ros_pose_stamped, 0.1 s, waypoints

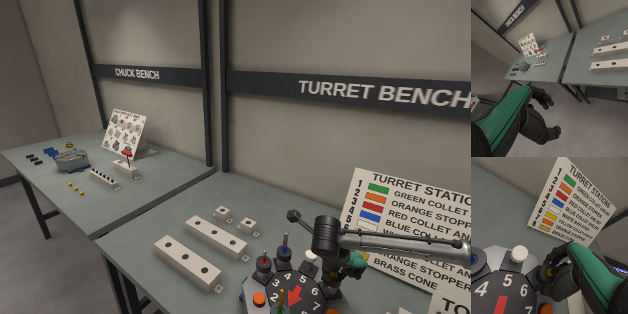R 479 -326 119, 1 1 -100, 41 -91 -1, 34, tips 16 19 124, 25 68 126, 6 68 125, -10 42 56, -22 42 51. L 456 406 382, -2 2 -100, -100 -1 2, 43, tips 15 -17 125, 24 -76 125, 6 -76 125, -10 -41 66, -22 -39 59. Base. Head -8 22. Camera 106 -13 633, 91 -14 -40, -15 -99 0
right_pose: {position: {x: 0.4793, y: -0.3262, z: 0.1189}, orientation: {x: -0.978, y: -0.210, z: -0.005, w: 0.004}}
right_gripper: {position: 0.0337}
right_thumb: {thumb_x: 0.0157, thumb_y: 0.0189, thumb_z: 0.1242}
right_index: {index_x: 0.0252, index_y: 0.0677, index_z: 0.1260}
right_middle: {middle_x: 0.0062, middle_y: 0.0676, middle_z: 0.1250}
right_ring: {ring_x: -0.0105, ring_y: 0.0422, ring_z: 0.0558}
right_little: {little_x: -0.0220, little_y: 0.0417, little_z: 0.0511}
left_pose: {position: {x: 0.4559, y: 0.4062, z: 0.3821}, orientation: {x: -0.711, y: 0.703, z: 0.012, w: 0.001}}
left_gripper: {position: 0.0433}
left_thumb: {thumb_x: 0.0153, thumb_y: -0.0174, thumb_z: 0.1245}
left_index: {index_x: 0.0237, index_y: -0.0758, index_z: 0.1254}
left_middle: {middle_x: 0.0064, middle_y: -0.0757, middle_z: 0.1254}
left_ring: {ring_x: -0.0101, ring_y: -0.0406, ring_z: 0.0663}
left_little: {little_x: -0.0215, little_y: -0.0385, little_z: 0.0595}
base: {forward: 0.0000, left: 0.0000, turn_left: 0.000}
head: {pan: -0.148, tilt: 0.384}

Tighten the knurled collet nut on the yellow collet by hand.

right_pose: {position: {x: 0.4772, y: -0.3247, z: 0.1194}, orientation: {x: -0.992, y: 0.122, z: -0.006, w: 0.002}}
right_gripper: {position: 0.0195}
right_thumb: {thumb_x: 0.0163, thumb_y: 0.0375, thumb_z: 0.1205}
right_index: {index_x: 0.0226, index_y: 0.0556, index_z: 0.1229}
right_middle: {middle_x: 0.0060, middle_y: 0.0596, middle_z: 0.1220}
right_ring: {ring_x: -0.0097, ring_y: 0.0418, ring_z: 0.0561}
right_little: {little_x: -0.0216, little_y: 0.0417, little_z: 0.0510}
left_pose: {position: {x: 0.4548, y: 0.4059, z: 0.3821}, orientation: {x: -0.711, y: 0.703, z: 0.012, w: 0.001}}
left_gripper: {position: 0.0442}
left_thumb: {thumb_x: 0.0154, thumb_y: -0.0165, thumb_z: 0.1242}
left_middle: {middle_x: 0.0063, middle_y: -0.0761, middle_z: 0.1252}
left_ring: {ring_x: -0.0102, ring_y: -0.0407, ring_z: 0.0661}
left_little: {little_x: -0.0210, little_y: -0.0386, little_z: 0.0592}
base: {forward: -0.0001, left: -0.0001, turn_left: 0.000}
